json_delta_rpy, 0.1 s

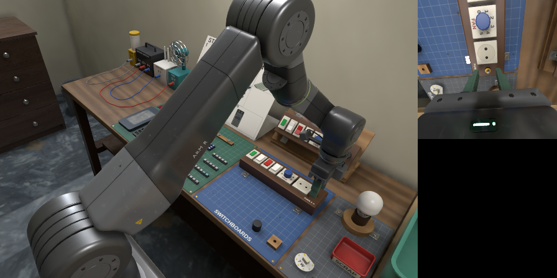R 651 -136 70, 0 0 -100, 100 1 0, 38. Base. Camera 28 -288 679, 56 54 -63, 71 -70 4

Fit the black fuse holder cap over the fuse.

{"arm": {"position": {"x": -17.8, "y": 5.3, "z": 3.4}, "rotation": {"roll": 0.0, "pitch": 0.0, "yaw": 1.0}}}
